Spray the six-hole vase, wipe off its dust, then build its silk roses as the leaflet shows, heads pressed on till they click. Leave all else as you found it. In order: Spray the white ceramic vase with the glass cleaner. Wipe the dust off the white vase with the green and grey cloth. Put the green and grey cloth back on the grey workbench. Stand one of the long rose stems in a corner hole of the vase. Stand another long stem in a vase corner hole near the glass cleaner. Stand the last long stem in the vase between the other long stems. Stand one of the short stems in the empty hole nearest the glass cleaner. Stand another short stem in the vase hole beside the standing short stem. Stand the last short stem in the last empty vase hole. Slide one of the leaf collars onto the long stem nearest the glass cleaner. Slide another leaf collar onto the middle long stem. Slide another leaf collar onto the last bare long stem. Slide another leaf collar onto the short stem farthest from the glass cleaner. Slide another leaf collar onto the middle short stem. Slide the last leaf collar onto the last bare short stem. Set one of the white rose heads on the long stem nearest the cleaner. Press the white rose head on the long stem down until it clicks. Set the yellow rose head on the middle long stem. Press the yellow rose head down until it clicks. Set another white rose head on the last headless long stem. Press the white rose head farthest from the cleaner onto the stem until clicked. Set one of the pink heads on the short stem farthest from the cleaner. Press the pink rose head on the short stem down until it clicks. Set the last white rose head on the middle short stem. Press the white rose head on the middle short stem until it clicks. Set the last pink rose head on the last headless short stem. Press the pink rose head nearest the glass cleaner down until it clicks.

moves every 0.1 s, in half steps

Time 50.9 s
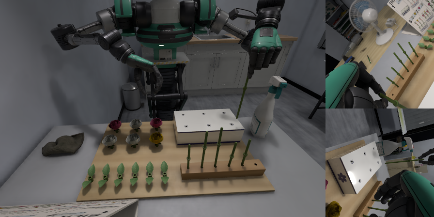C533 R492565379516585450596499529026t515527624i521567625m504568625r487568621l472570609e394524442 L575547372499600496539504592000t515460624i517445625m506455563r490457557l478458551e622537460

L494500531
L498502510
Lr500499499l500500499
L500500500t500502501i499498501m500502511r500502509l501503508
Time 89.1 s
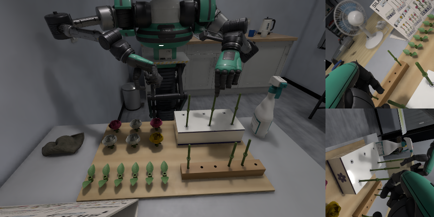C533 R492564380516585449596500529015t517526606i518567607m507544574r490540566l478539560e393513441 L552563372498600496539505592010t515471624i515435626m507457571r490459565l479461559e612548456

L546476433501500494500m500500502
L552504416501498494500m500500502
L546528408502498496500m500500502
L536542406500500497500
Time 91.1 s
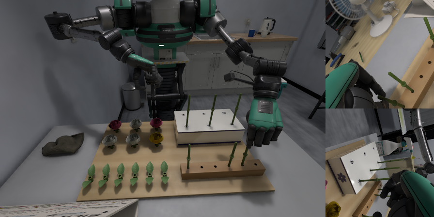C533 R492564380516585449596500529015t517526606i518567607m507544574r490540566l478539560e393513441 L568587333504600497539501592000t515464625i516444626m506456574r490459566l479460559e595545438

Lt501495498i501506498
Lt501491497i502510496m500500498r500500498l500500498
Lt501487495i502513495m500500497r500500497
Li502512495m500500497l501500497
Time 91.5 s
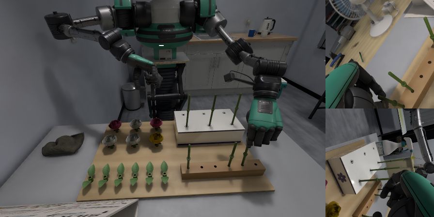C533 R492564379516585449596500529015t517526606i518567607m507544574r490540566l478539560e393513441 L568588333504600497539501592000t515463624i516446626m506456572r490459564l478460558e595545438

Lm500500497r500500497
Lt502489496m500500497r500500497l501499498
L498498501t501494498i501506498m500500497l500500498
L498484501t501495499i501505499m500500497r500500497l500500498
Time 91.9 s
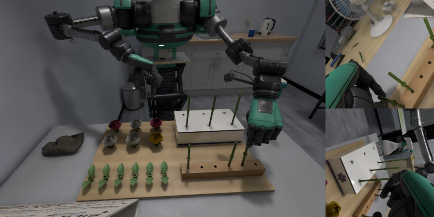C533 R492564380516585449596500529015t517526606i518567607m507544574r490540566l478539560e393513441 L568587333504600497539501592000t515463624i516446625m506456569r490459561l479460555e595545438

L500468503m500500497r500499498l500499498
L498446507i501506498l500499499
L494432518
L493424542e538490515
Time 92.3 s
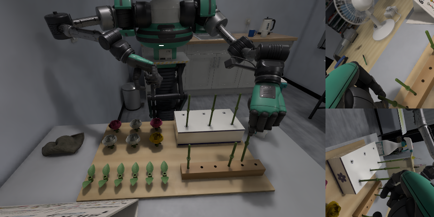C533 R492564379516585449596500529015t517526606i518567607m507544574r490540566l478539560e393513441 L567575336504600497539502592000t514464625i516446626m506456566r490459559l478459553e597543438

L492424566t502493498m500500501
L491428580t502492498i501507498m500499500
L490432586t502491497i501508497m500500499r500499499l501500499
L489450594t501490497i501510497m500500498r500499498
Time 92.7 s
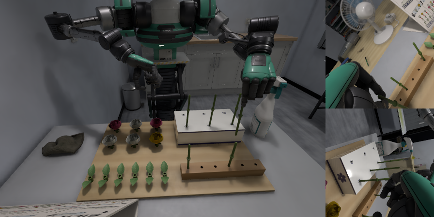C533 R492564380516585449596500529015t517526606i518567607m507544574r490540566l478539560e393513441 L565562351504600496539502592000t515463625i516446626m506455566r490458559l478459553e608542446

L489468600t501489496i502511496m500500498l500499498
L491484606i502512495m500499498r500499498
L498496608t502489496
L515502607503500503500t502488496m500500499l500500499
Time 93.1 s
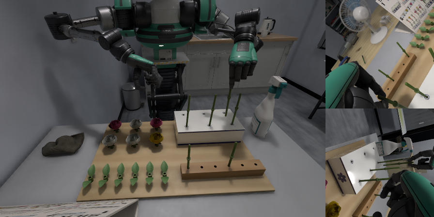C533 R492564379516585449596500529015t517526606i518567607m507544574r490540566l478539560e393513441 L564557375504600496539502592000t515463624i516446625m506455564r490457557l478458551e617543459

L533504603502500506500i502511496m500500499
L546506591501500507500
L548506577501502507500
L533504550
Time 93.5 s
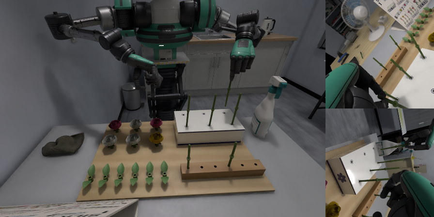C533 R492564380516585449596500529015t517526606i518567607m507544574r490540566l478539560e393513441 L572558393499600495539504592000t515463624i516446626m506455563r490457556l478458551e630535481

L518502524
Lt502490497i502510496r500500499
Lt502494498i501506498
L500500500t501495499i500505499m500501502r500500501l501500501
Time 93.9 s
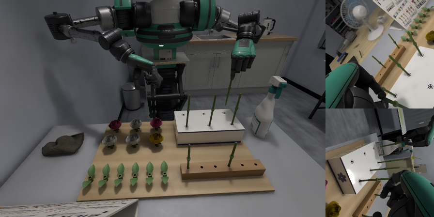C533 R492565379516585449596500529015t517526606i518567607m507544574r490540566l478539560e393513441 L574559395499600496539504592000t515463624i517446626m506455563r490457556l478458551e632531486

Li500505498r500501502l501501502
L501502502i501506498m500501503r500501503
L503520500l500501502
L503538500
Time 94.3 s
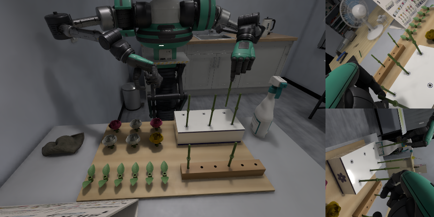C533 R492564380516585449596500529015t517526606i518567607m507544574r490540566l478539560e393513441 L574562395499600496539504592000t515463625i517446626m506456566r490458559l478460553e632531486

L503544500
L500536500
L500520500
hold
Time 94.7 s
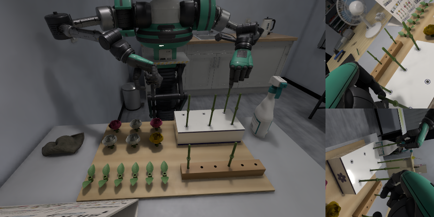C533 R492564380516585449596500529015t517526606i518567607m507544574r490540566l478539560e393513441 L574568395499600496539504592000t515463625i517446626m506456566r490458559l478460553e632533488

L500498500
hold
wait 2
L500502500
L500504500
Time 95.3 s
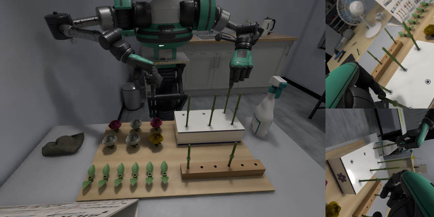C533 R492564380516585449596500529015t517526606i518567607m507544574r490540566l478539560e393513441 L574568395499600496539504592000t515463625i517446626m506456566r490458559l478460553e632533488

L500508500
L500510500
hold
hold
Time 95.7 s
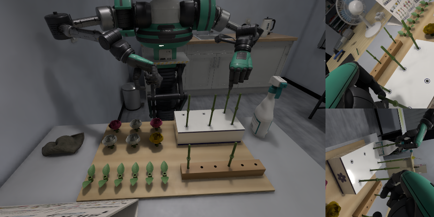C533 R492564380516585449596500529015t517526606i518567607m507544574r490540566l478539560e393513441 L574569395499600496539504592000t515463625i517446626m506456566r490458559l478460553e632533489

hold
L498518501
L497538500t501496499i500504499m500500501
L497548500t500499500i500501500m500500501
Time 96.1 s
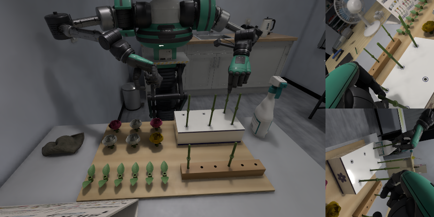C533 R492564380516585449596500529015t517526606i518567607m507544574r490540566l478539560e393513441 L574573395499600496539504592000t515463625i516445626m506456566r490458559l478460553e631535489

L498548501t500501500i500499500m500500499
L498538501t500501500m500500499
L500526500t500502500i500498500
L500512500t500503500i500498500
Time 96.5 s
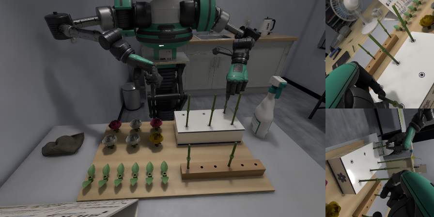C533 R492564380516585449596500529015t517526606i518567607m507544574r490540566l478539560e393513441 L574582395499600496539504592000t515465625i516444626m507456566r490458559l478460553e630538490

Lt500505500i499494500m500500502r500500501l500500501
Lt500506500i499492500m500501505r500500502l500500502
Lr500499503
Lm500500505r500499503
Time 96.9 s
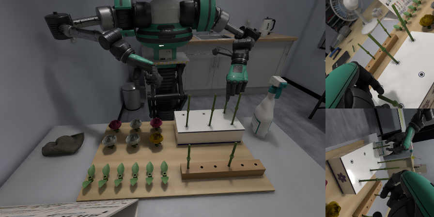C533 R492564380516585449596500529015t517526606i518567607m507544574r490540566l478539560e393513441 L574582395499600496539504592009t515471625i516437626m507457570r490458561l478460555e630538491

Lm500500502r500500502l500500502
Lm500500502r500500502
L500498500m500500502
L500482500r500501502l500500502
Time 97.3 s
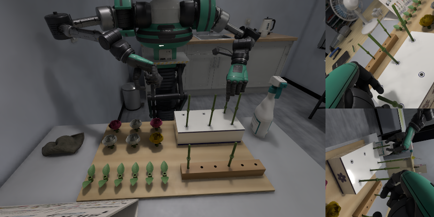C533 R492564380516585449596500529015t517526606i518567607m507544574r490540566l478539560e393513441 L573582395499600496539504592011t515472625i515435626m507457573r490458564l478460557e630538491

L500462500
L500440500l501500501
L500426500r500501501l501501501
L497418497
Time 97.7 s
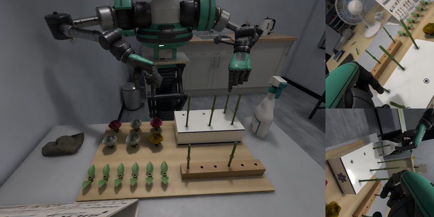C533 R492564380516585449596500529015t517526606i518567607m507544574r490540566l478539560e393513441 L574568395499600496539504592011t515472625i515435626m507457574r490459565l479460559e631534489

L497422487
L487450456503500500500e475534432
L476480424504500499500e452558400
L467496406506500498500
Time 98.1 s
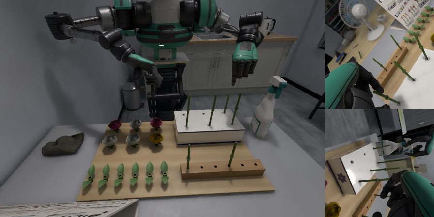C533 R492564380516585449596500529015t517526606i518567607m507544574r490540566l478539560e393513441 L571560387499600498539502592011t515472625i515435626m507457574r490459566l479461559e627539475

L464500403505500496500
L465502404505500496500
L467504406
L469514406502498499500
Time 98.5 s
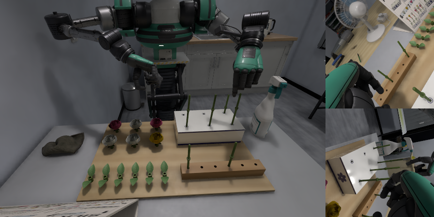C533 R492564380516585449596500529015t517526606i518567607m507544574r490540566l478539560e393513441 L563560363501600503540497592011t515472625i515435626m507457574r490460566l479461559e614543453

L475526407502498499500
L479536408
L483546410
L486552413497500500500
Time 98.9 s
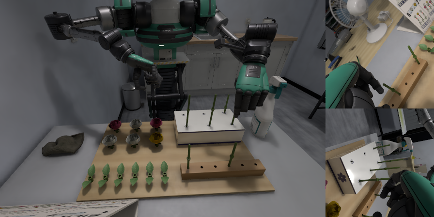C533 R492564379516585449596500529015t517526606i518567607m507544574r490540566l478539560e393513441 L558568344502600504539495592011t515472625i515435626m507457574r490460566l479461559e601542440

L488552419
L489542434
L493532451
L500518474
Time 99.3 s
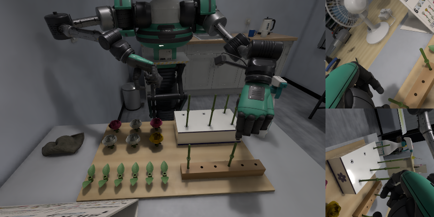C533 R492564379516585449596500529015t517526606i518567607m507544574r490540566l478539560e393513441 L556576331502600504540495592011t515472625i515435626m507457574r490460566l479461559e590539431

hold
L503502500
hold
hold
hold
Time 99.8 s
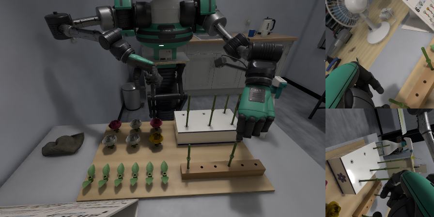C533 R492564380516585449596500529015t517526606i518567607m507544574r490540566l478539560e393513441 L556576331502600503539496592011t515472625i515435626m507457574r490460566l479461559e589539431

L499522496502500499500
L498544494502500496500t500495499i500505499
L497554497t500493499i500507499
L500548500i500507500
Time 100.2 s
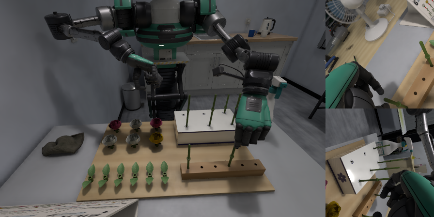C533 R492564380516585449596500529015t517526606i518567607m507544574r490540566l478539560e393513441 L556584330504600504539495592005t515468624i515439625m507457574r490460566l479461559e587540431

L501530502t500496500i500505500
Lt500497500i501505500
Li501506500
Lt500496500i501506500
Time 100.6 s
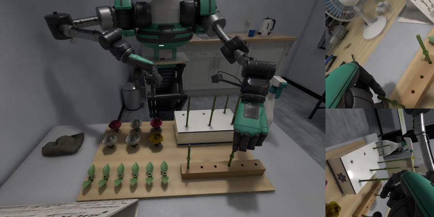C533 R492564380516585449596500529015t517526606i518567607m507544574r490540566l478539560e393513441 L556588330504600504539495592000t515464624i516444626m507457574r490460566l479461559e586541431

Lt500498499i500503498
Lt501493498i501506497m500500498r500500499l500500499
Lt502488496i502510496m500500497r500500497l501500497
Li502510496m500500497
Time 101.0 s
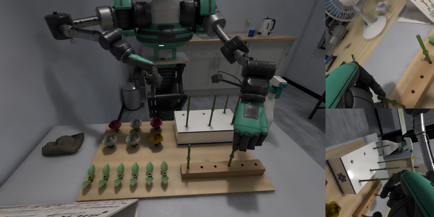C533 R492564379516585449596500529015t517526606i518567607m507544574r490540566l478539560e393513441 L556588330504600504539495592000t515463624i516446625m507457572r490460565l479461558e586541431

Li502511496m500500497r500500497
Lm500500497r500500497l500500498
L500496500m500500497l500500498
L500484500m500500497r500500497l500500498
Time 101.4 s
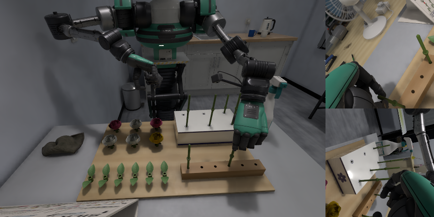C533 R492564380516585449596500529015t517526606i518567607m507544574r490540566l478539560e393513441 L556588330504600504539495592000t515463624i517446625m507457569r491460561l479461555e586541431

L498466501m500500497r500500497l500499498
L499444506
L501430517m500500497r499499498l500499498
L508426545
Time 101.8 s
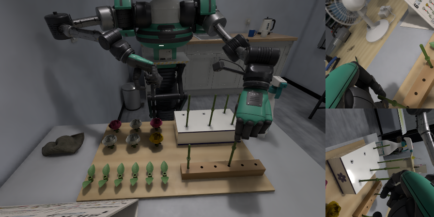C533 R492564379516585449596500529015t517526606i518567607m507544574r490540566l478539560e393513441 L556579331504600503539495592000t515463624i517446625m507456566r491460558l479460553e589539431

L517428571
L521430586m500499498r500499499l500499499e570506544
L520434590
L515450597
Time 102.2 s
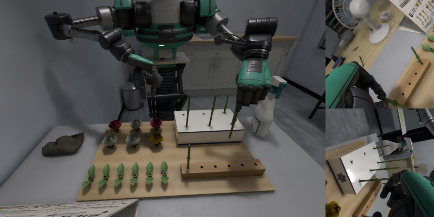C533 R492564380516585449596500529015t517526606i518567607m507544574r490540566l478539560e393513441 L560564346504600503539496592000t515463624i517446625m507456563r490459557l478459552e603541440

R500500500 L510466603r500499499
L506482609
L502494612501500502500
L485502611498500504500
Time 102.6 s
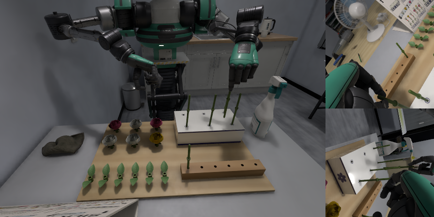C533 R492565379516585449596500529015t517526606i518567607m507544574r490540566l478539560e393513441 L561557371504600502539496592000t515463624i517446625m507455563r490458556l478458551e614543454

L468504606495500504500
L454506595494502505500
L448508579492502506500
L462506552
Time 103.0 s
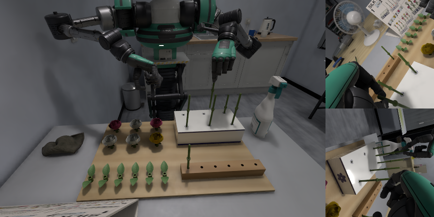C533 R492564380516585449596500529015t517526606i518567607m507544574r490540566l478539560e393513441 L552558391500600496539503592000t515463624i517446625m507455563r490458556l478458551e620546466

L482502525500500503500
L494502508
hold
hold
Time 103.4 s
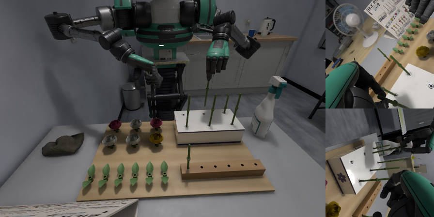C533 R492564379516585449596500529015t517526606i518567607m507544574r490540566l478539560e393513441 L550559394499600496539504592000t515463624i517446625m507455563r490458556l478458551e620546468

hold
L500518503
L501538504
L503542503
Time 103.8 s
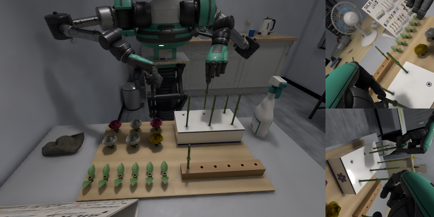C533 R492564380516585449596500529015t517526606i518567607m507544574r490540566l478539560e393513441 L550564395499600496539504592000t515463624i517446625m507455563r490458556l478458551e620547470

L503534503
L501520502
hold
hold
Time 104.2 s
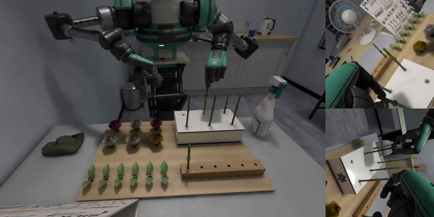C533 R492564380516585449596500529015t517526606i518567607m507544574r490540566l478539560e393513441 L550567395499600496539504592000t515463624i517446625m507455563r490458556l478458551e621548472

Lt503489496
L500500500
L500502500
L500506500t501493498i500507497
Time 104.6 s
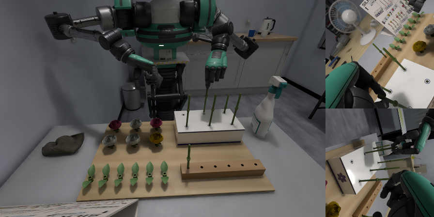C533 R492564380516585449596500529015t517526606i518567607m507544574r490540566l478539560e393513441 L550568395499600496539504592000t516462624i517446625m507455563r490458556l478458551e621548473

L500508500t501496499i500505499m500500501r500500501
L500510500m500500502r500500502l501501501
L500508500m500500503l501501502
Lt500496499r500500502
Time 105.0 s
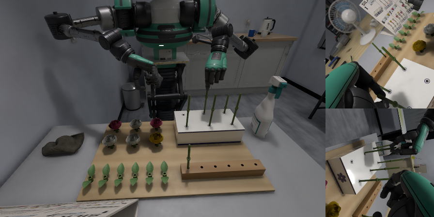C533 R492564380516585449596500529015t517526606i518567607m507544574r490540566l478539560e393513441 L550569395499600496539504592000t517463624i516445626m507455565r490458558l479459553e621548473

Lt500494498i501507497
Lt500493498i501508497
L500502500t501491497i502509496m500500499r500500498l500499499
L499494496t501490497i502510496m500500498
L496488493t501489497i502511496r500499498l500499498
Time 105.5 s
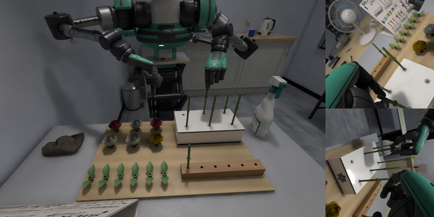C533 R492564380516585449596500529015t517526606i518567607m507544574r490540566l478539560e393513441 L550568394499600496539504592000t516463624i517446625m507455564r490458557l478459552e620548473

L495490494m500500498
Lr499499499
L500498500
hold
hold
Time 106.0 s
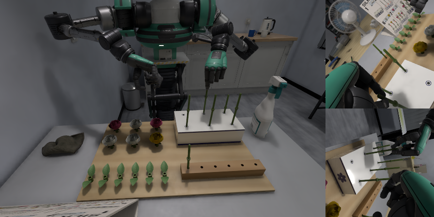C533 R492564380516585449596500529015t517526606i518567607m507544574r490540566l478539560e393513441 L550568394499600496539504592000t516462624i516445626m507455563r490457556l478458551e620548471

L501502502
L503506503
L501510502
L501510502
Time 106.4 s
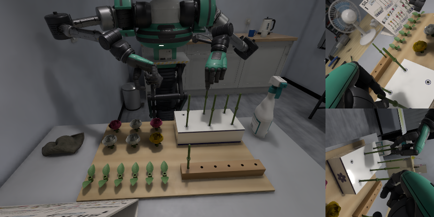C533 R492564380516585449596500529015t517526606i518567607m507544574r490540566l478539560e393513441 L550569394499600496539504592000t516462624i516445626m507455563r489457556l478458551e620548472

L500506500t500490496r500500499
L500502500
hold
hold
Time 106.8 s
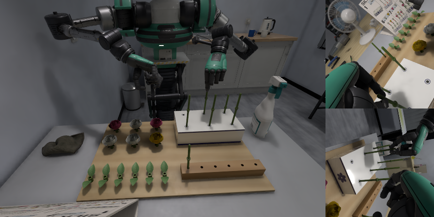C533 R492564380516585449596500529015t517526606i518567607m507544574r490540566l478539560e393513441 L550570394499600496539504592000t516462624i516445626m507455563r490457556l478458551e620549472

L500518503
L501536504t500493498i501509497
L501546504t500498499i500503499
L501548502t500501500i500499500
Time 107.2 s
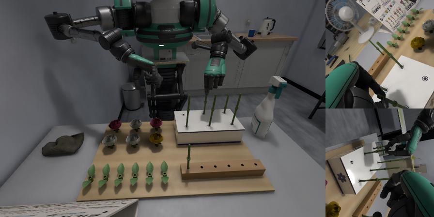C533 R492564380516585449596500529015t517526606i518567607m507544574r490540566l478539560e393513441 L550575394499600496539504592000t516463624i516445626m507455563r490457556l478458551e620550475

L500540500t500501500
L500526500t500501500i500498500
L500512500t500502500i500498500
Lt500506500i499492500m500500502r500501501l500501501
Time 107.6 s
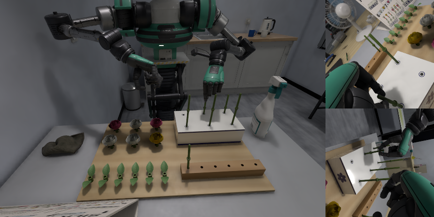C533 R492564380516585449596500529015t517526606i518567607m507544574r490540566l478539560e393513441 L550582395499600496539504592001t515465624i516443626m507455563r490457556l478458551e620551477

Lt500507500r500501502
Lt500505500m500501507r500502506l501502505
Lm500501504r500501504l501501504
Lm500503505r501503504
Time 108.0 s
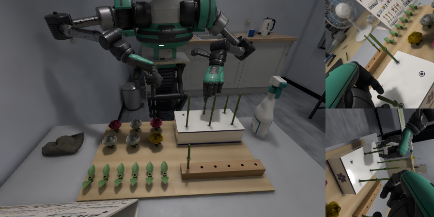C533 R492564380516585449596500529015t517526606i518567607m507544574r490540566l478539560e393513441 L550582395499600496539504592010t515471624i515436626m507456568r490459561l479460555e620551477

Lm499501504r500502503l501502503
Lr500501503l501501503
Lr500500502
Lm500499502r500499502
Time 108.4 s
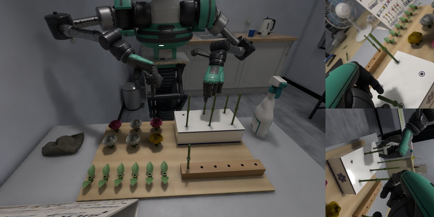C533 R492564380516585449596500529015t517526606i518567607m507544574r490540566l478539560e393513441 L550582395499600496539504592010t515471624i515435626m506458572r490461564l479462558e620551477

Ll500500501
Lm500499502l500500501
Lr500499501l500500501
hold
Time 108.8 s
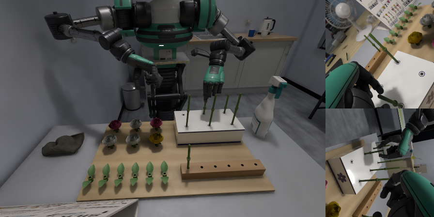C533 R492564380516585449596500529015t517526606i518567607m507544574r490540566l478539560e393513441 L550582395499600496539504592010t515471624i515435626m506457574r490460565l479461559e620551477

hold
hold
hold
L498482501
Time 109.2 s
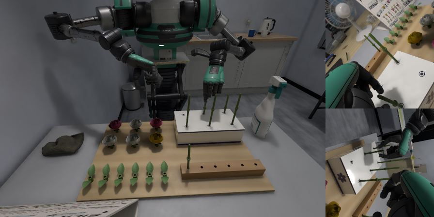C533 R492564380516585449596500529015t517526606i518567607m507544574r490540566l478539560e393513441 L550582395499600496539504592010t515471624i515435626m506456574r490459566l479461559e620551477

L498460501
L500438500
L499422498
L496416495
